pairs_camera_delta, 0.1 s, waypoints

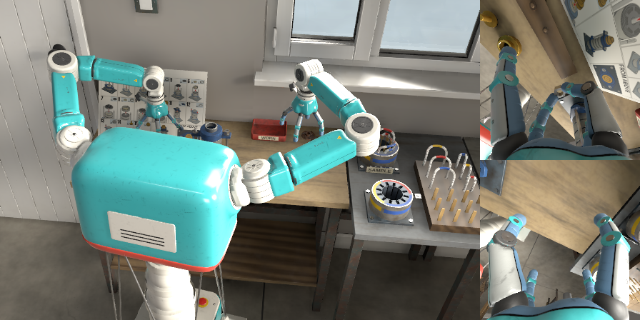R 207 -110 1700, -2 75 66, 93 26 -27, 123, tips 0 -69 122, 69 0 123, 0 68 123, -67 0 123. L -294 -108 1828, -2 77 64, -14 -64 76, 12, tips 0 12 122, 81 0 119, 0 -13 121, -82 0 120. Camera 1247, 2 -76 -65

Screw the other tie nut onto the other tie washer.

R: position x=+0 y=-1 z=+0 rotation rx=-0.6 ry=+0.0 rz=+0.0 grip=+1 thumb thumb_x=+0 thumb_y=+0 thumb_z=+0 index index_x=-1 index_y=+0 index_z=+0 middle middle_x=+0 middle_y=+0 middle_z=+0 ring ring_x=+0 ring_y=+0 ring_z=+0 | L: position x=+131 y=-29 z=-71 rotation rx=+0.2 ry=-13.9 rz=-11.7 grip=-12 thumb thumb_x=+0 thumb_y=-11 thumb_z=-6 index index_x=-5 index_y=+0 index_z=+2 middle middle_x=+0 middle_y=+16 middle_z=-9 ring ring_x=-3 ring_y=+0 ring_z=-2
